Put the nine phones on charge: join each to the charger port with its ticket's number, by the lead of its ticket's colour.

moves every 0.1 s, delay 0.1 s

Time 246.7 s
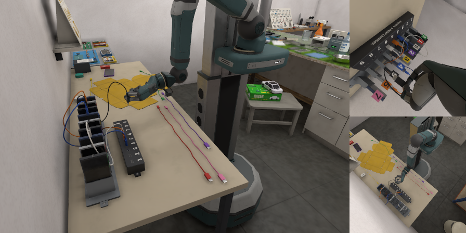C531 R446598450405519525476506403000t518539607i519553609m507544563e516496471

R474538499
R483541490
R490536490500499500500
R495527492
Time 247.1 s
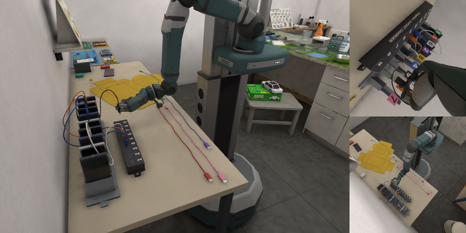C531 R438613449405519526475506403000t518539607i519553609m507544563e509508470

R498518494
R500509497
hold
hold
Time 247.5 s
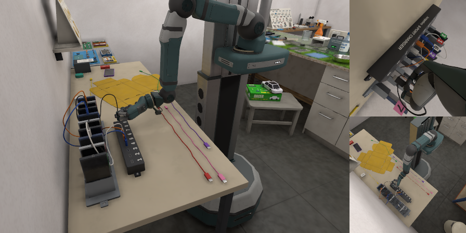C531 R437619448405519525475505403000t518539607i519553609m507544563e507517468

R500500499
hold
R500502500
R500503500
R500504500
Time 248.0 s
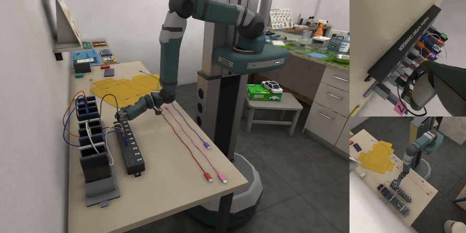C531 R437620448405519525475505403000t518539607i519553609m507544563e507517468

R500504500
R500504500
R501504500
R501504500
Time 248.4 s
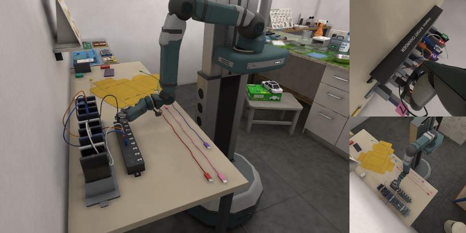C531 R437622448405519525475505403000t518539607i519553609m507544563e506519468

R500504500
hold
hold
R501505500
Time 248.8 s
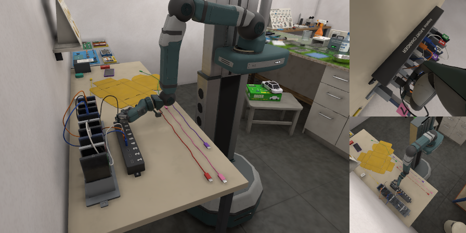C531 R437623448405519525475505403000t518539607i519553609m507544563e506520468

R501508500
R502510501
R502511501
R501512501
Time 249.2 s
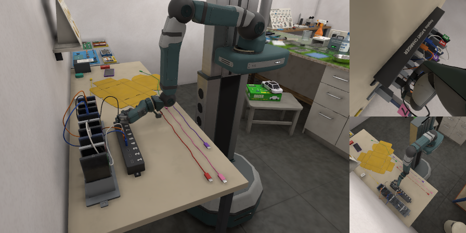C531 R437624448405518525475505403000t517540607i519553609m507544563e506522468

R502512501
hold
hold
R501506500501500499500
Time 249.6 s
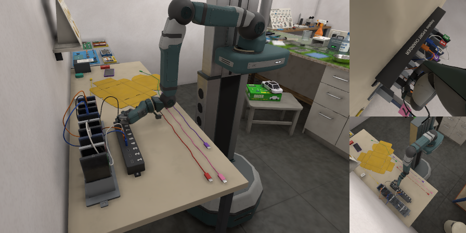C531 R437625448405518525475504403000t517540607i519553609m507544563e505523468

R500501499500500500500t506528477m500501500
R500500499t504521484i505479482m500500502
Rt502506495i502495493m500499507
Rt501494499i499508498m500499507
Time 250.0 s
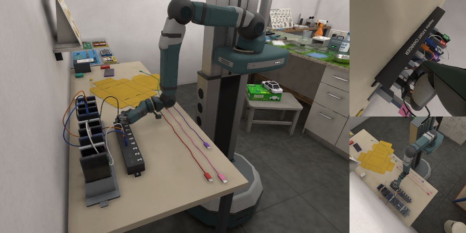C531 R437624448405518525475504403000t517539607i519553609m507544565e506522468

Rt500492500i498510499m500500506
Rt500491501i498511500m499500506
Ri499506501m500499504
Rt500498500i500501500m500500502
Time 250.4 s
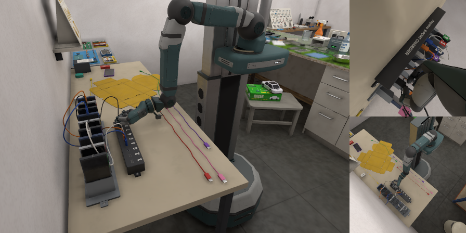C531 R437625448405518525475504403007t517532606i518563607m506544573e506522468

Rt500501500m500500501
R503500501i500498500
R507499504
R516493511501501500500
R525487517503501498500
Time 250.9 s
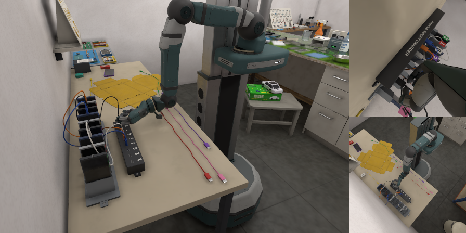C531 R438624448405518525475504403006t518532606i518562608m506543574e506522468

R532483517510499493500
R534481513517497488500
R529484507521494484500
R523487502522492483500
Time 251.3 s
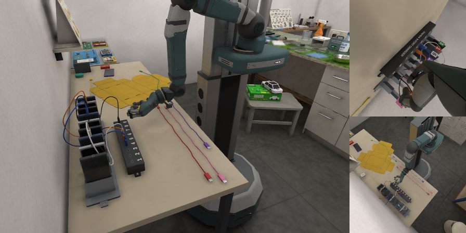C531 R453617455407525526480524405006t518532606i518562608m506543574e512502470

R520489499522490482500
R519489499522489482500
R519489499521488482500
R519490498520487481500
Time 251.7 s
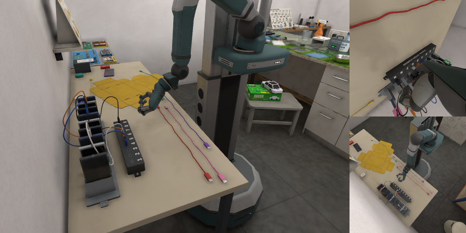C531 R461613455410538523500553415006t518532606i518562608m506543574e521488472

R519492497520486481500
R519493498519485481500
R518495498518484480500
R518497497517484480500
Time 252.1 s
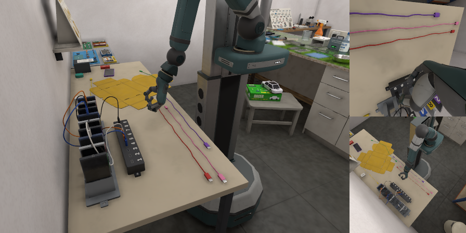C531 R471610454420556518537572441006t518532606i518562608m506543574e531477474

R518499497516483480500
R518500497515483480500
R517503497514482479500
R517505497513482478500
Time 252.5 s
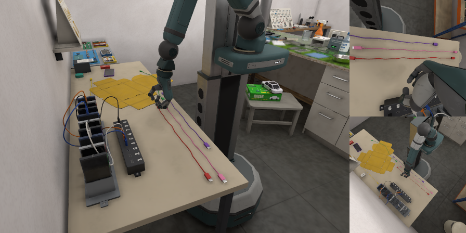C531 R478610453432572515565568467006t518532606i518562608m506543574e533476473

R517506498512482478500
R517507498510483478500
R517508497509483477500
R516508497508483477500
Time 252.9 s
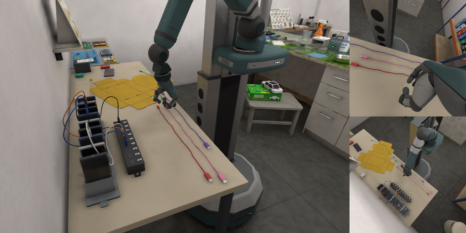C531 R488614452458590514591542502006t518532606i518562608m506543574e527484466

R515508497507484477500
R515508498506486479500
R512507498504489483500
R508505499503492487500
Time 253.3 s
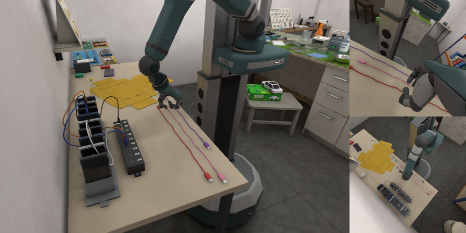C531 R495617451485597517596510527006t518532606i518562608m506543574e522495461

R504502500502496493500
R502501500
R501500500500500500500
R500500500
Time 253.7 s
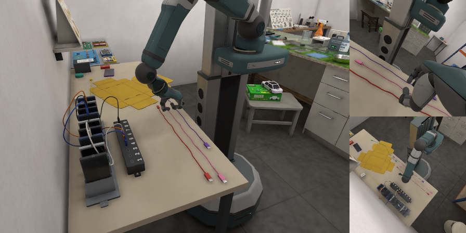C531 R497618451493598518595501532006t518532606i518562608m506543574e521497459

B499500500
B492500500
B479500500
B464500500
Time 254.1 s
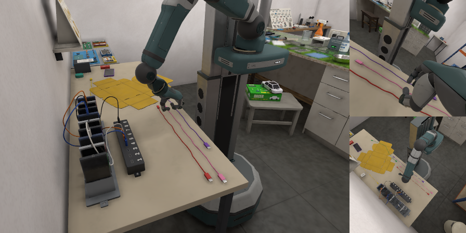C531 R497618452493598518595501532006t518532606i518562608m506543574e520498460

B451500500
B444500500
B441500501
B443500501
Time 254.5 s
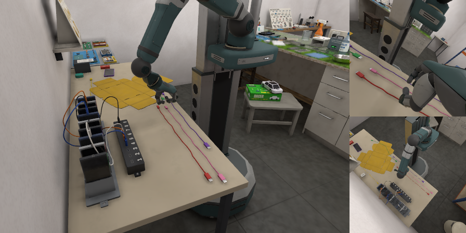C531 R488618473493598518595501532006t518532606i518562608m506543574e510497484

B449500501
B459500500
B473500500
B488500500
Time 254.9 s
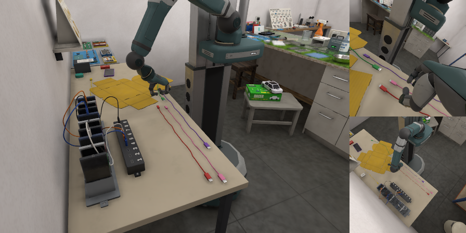C531 R481618490493598518595501532006t518532606i518562608m506543574e504497498

hold
hold
hold
hold
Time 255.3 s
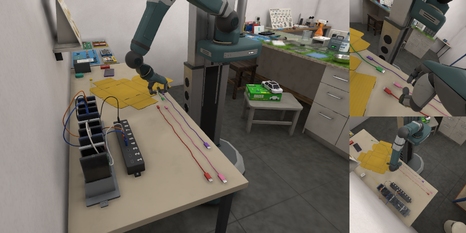C531 R480618493493598518595501532006t518532606i518562608m506543574e503497501

hold
hold
R499511503500501500500
R499524505500502500500
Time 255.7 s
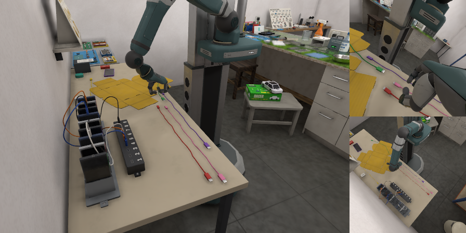C531 R480619493493598518595501532006t518532606i518562608m506543574e503499501

R498533506501503500500
R498536506501503500500
R499533505
R500528503
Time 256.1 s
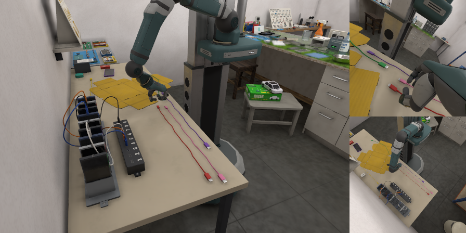C531 R479631495494598520596501529006t518532606i518562608m506543574e498507500

R500522501
R500516500
R500511500
R500507500
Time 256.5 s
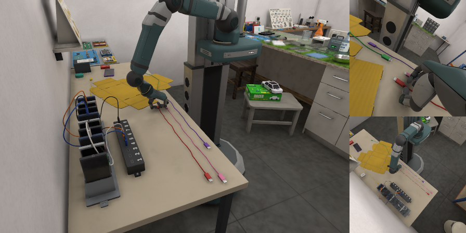C531 R479642496494598520596501528006t518532606i518562608m506543574e495516499

hold
hold
hold
R502502501
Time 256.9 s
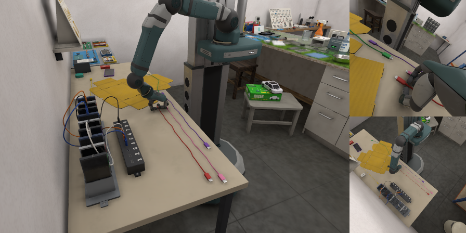C531 R479643496493598519596501528006t518532606i518562607m506543574e495516499

R504502501t500503500i501495500
hold
Ri500496501
Rt500503501i500496501
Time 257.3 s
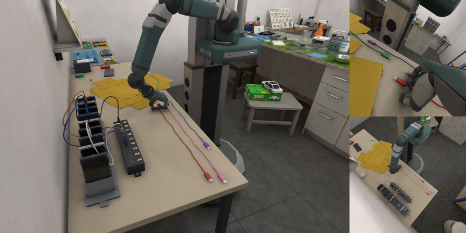C531 R480643496493598519596501528002t518534606i519558607m506543574e495516499

Ri500496501
Rt500503500i501496500
Rt500497500i501495500
Rt501509495i502491495m500500499
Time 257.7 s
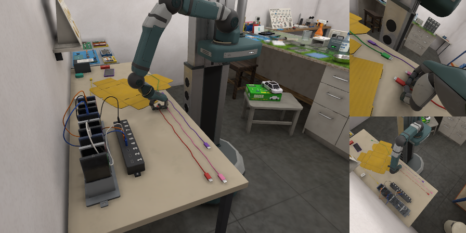C531 R480643496493598519596501528000t518536606i519553607m506543574e495516499

Rt501508496i501493496m500500497
R500500500t500506498i500496498
Rt500506497i499495497m500500497
Rt501507497i501494497
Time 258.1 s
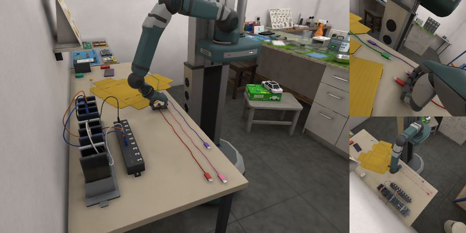C531 R480643496493598519596501528000t518537606i519552607m506543571e495516499

Rt501508496i501493496m500500498
hold
Rt501509496i501492495m500500498
Ri502491495m500501498
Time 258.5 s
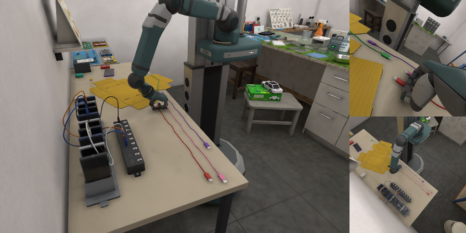C531 R480643496493598519596501528000t518537606i519552607m506543569e495516499

R500500500t501510495m500500497
R500499500t501511494i499490494m500501498
R500497500t502512494
R501494500i502489492m500500499
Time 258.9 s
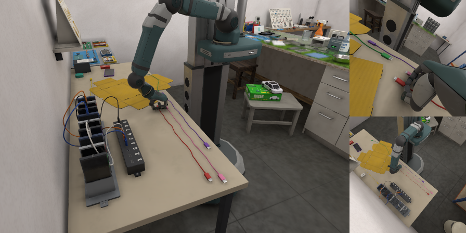C531 R480642496493598519596501528000t517538606i519552608m506544566e496516499

R501490500t502513493i502488492m500500498
R500486499500501501500t502514492i502487491
R500482496499502507500m500501498
R500479491497504513500
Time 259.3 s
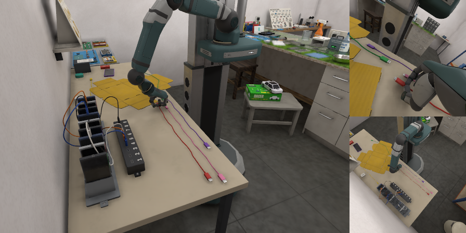C531 R480638496492598519596503527000t517538606i520552608m506544565e497512499

R501475488496506518500
R501472485494508521500
R500471482492509522500
R499471480490509522500
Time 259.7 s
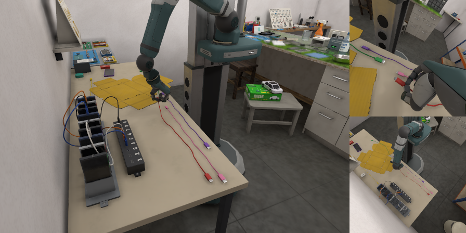C531 R479625489463592513592536514000t517538606i520552608m506545564e509491501

R498472477488509521500
R497474473487509520500
R496477467485509519500
R495479462484508518500
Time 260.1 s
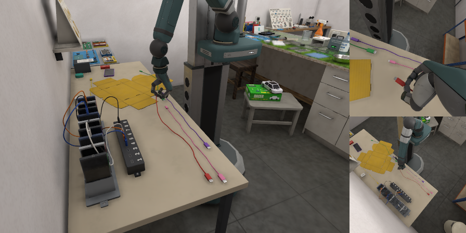C531 R477613476438578503578562492000t517538606i520552608m506545564e521478503

R495481456482507516500t503516490i503485489m500500499
R494483451481507515500t503519488i504482487
R494484448479507513500t503520487i504481485
R494484446478507512500
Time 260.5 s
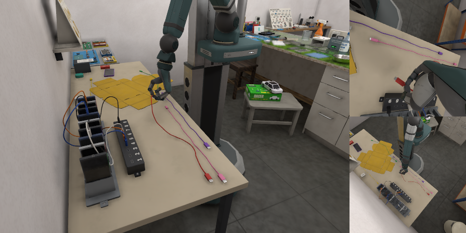C531 R474606459423564492562571469000t517538606i519552608m506545563e526475502

R494485447477506511500t504521486i505480484m500500501
R494485447476506509500t504522485
R494486447476506508500i505479483
R494486448475505507500t504523484m500499501
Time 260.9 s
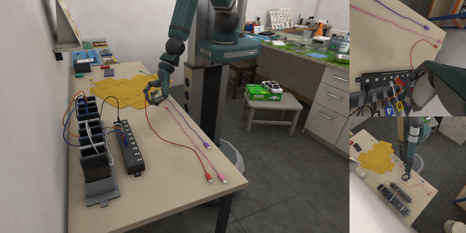C531 R470597433413546481546561436000t517538606i519552609m506545564e529478495

R494486448475504505500i505478482
R494486448475504504500t505524483i506478481
R493487449474503504500
R493487450474502503500t505524482i506477480
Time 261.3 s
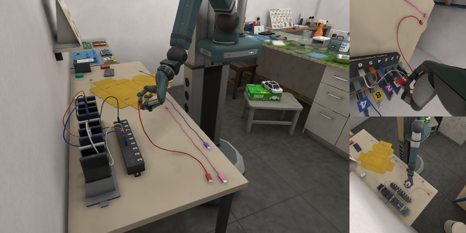C531 R467590411409531472538535415000t517539607i519552609m506544564e529485487

R494487453475501502500
R495489457477501501500t505525481i506476479
R496492465482500501500
R497494474487499501500t505526480i506476478m500501499
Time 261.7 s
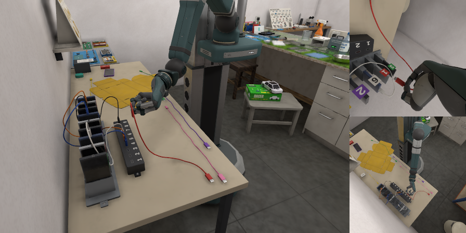C531 R464585393408520465536506407000t517539607i519552609m506544564e527495480

R499497486493499501500
R501500495
Rt504523484i505479482m500500499
R501500500500500500500t503519487i504482485m500501498
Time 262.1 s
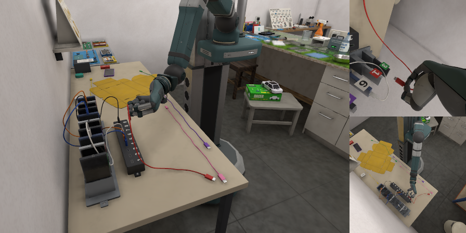C531 R464584389408517464537500407000t517539607i519552609m506545563e527498478

R500500500t503515491i503485489
Rm500500499
hold
hold
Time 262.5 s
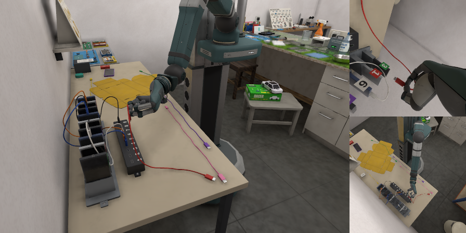C531 R464584389408517464537500407000t517538607i519552609m507545562e527498478

R487501490500501500500
R472503481500502500500
R462506474501503499500t503517490i503484488m500500501
R458506471501503499500t503519487i504482485
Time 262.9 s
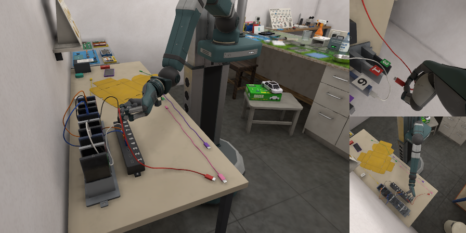C531 R456585384408517466535500406000t517538607i519552609m507545562e525502477

R461508473501502500500t504522484i505479482
R468512477501502500500t505524482i506477480
R478512483t505527479i506475477
R486509489t506529476i507474474
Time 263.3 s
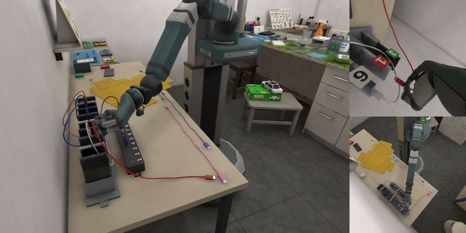C531 R440589372407519469531502405000t517539607i519552609m507545563e518521473

R494505495
R499502498t505526480i506476478m500500499
Rt504523483i505478481m500501498
Rt504519487i505481485
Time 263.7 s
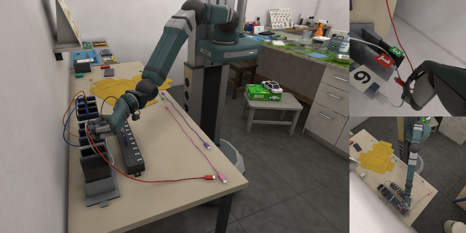C531 R438591371407518470531502405000t517539607i519552609m507546562e518524473

Rt503516490i504484488
Rt503515490m500499500
hold
hold
R499501500500500500500i504485489m500500501
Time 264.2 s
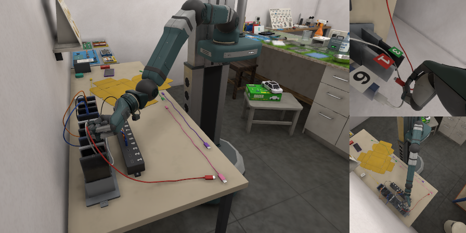C531 R438591371407518470531501405000t517539607i519552609m507545561e518524473

R499503500
R499504500
R500504500
R500504500
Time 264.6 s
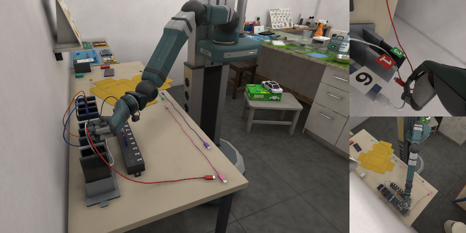C531 R438592371407518470531502405000t517539607i519552609m507545562e517525473

R500504500
R500504500
R500504500
R500504500t503516490i504484488m500500501
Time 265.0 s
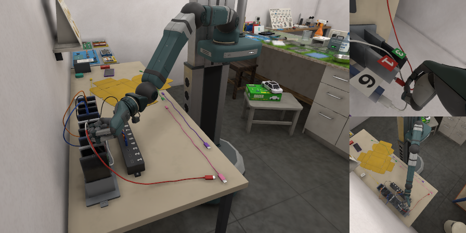C531 R438593371406518470531501405000t517539607i519552609m507545562e517527472

Rt504519488i505482486
Rt504521485i505479483
Rt505524482i506477480
Rt506527479i507475476
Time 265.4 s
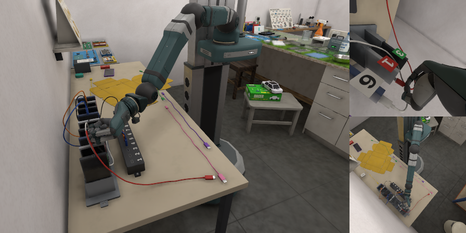C531 R438594371406518470531501405000t516539607i519552609m507545563e517527472

Rt506529476i507473473
R500502500
R500500500
R500498500
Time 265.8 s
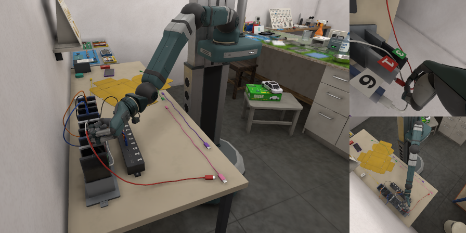C531 R438593371406518470531501405000t516540607i519553609m507545563e517527472

R500496500
R500495500t507528476
R500494500t506525480i506475477m500500499
R500495500t505522483i505478481m500501498
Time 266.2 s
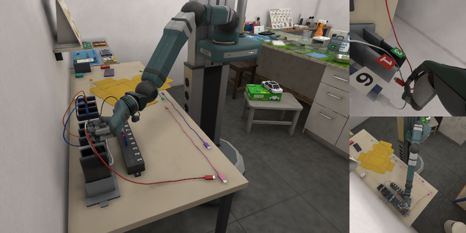C531 R438592371407518470531502405000t516540607i519552609m507545563e517526473

Rt504519487i504481485
Rt504515490i504484488m500500499
Rm500499500
hold
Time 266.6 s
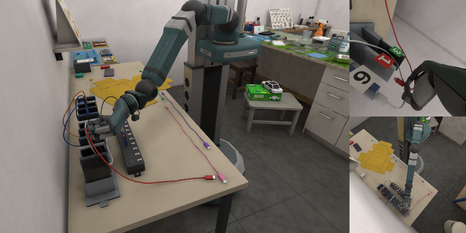C531 R438591371407518470531502405000t516539607i519552609m507546561e517525473

hold
Rm500500501
hold
hold
hold
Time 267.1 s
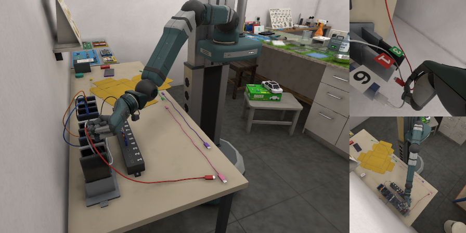C531 R438591371407518470531502405000t516539607i519552609m507545562e517525473

hold
hold
hold
hold
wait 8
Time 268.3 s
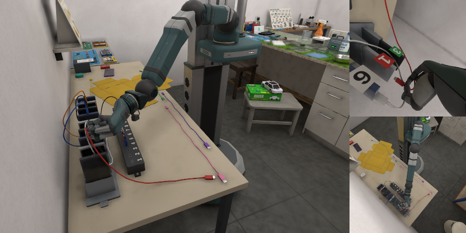C531 R438591371407518470531502405000t516539607i519552609m507545562e517525473

hold
hold
hold
hold
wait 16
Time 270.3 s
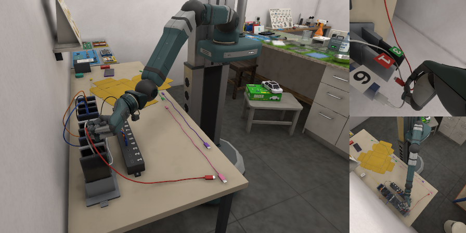C531 R438591371407518470531502405000t516539607i519552609m507545562e517525473

hold
hold
hold
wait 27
R501501501
